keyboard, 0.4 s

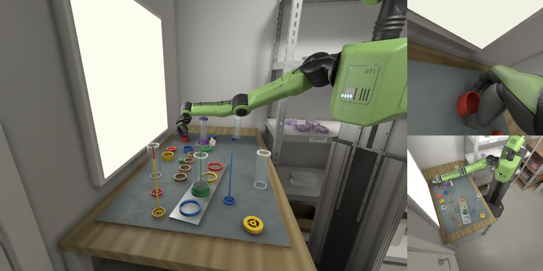R -115 375 1086, 24 96 18, -60 0 80, 48, tips 16 13 124, 24 76 125, 6 76 125, -10 40 62. Base. Camera 412, 0 32 95, 100 0 0

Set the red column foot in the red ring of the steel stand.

> r28 s13 e2 x15 thumb -1 1 1 middle 0 1 1 ring 0 1 -3
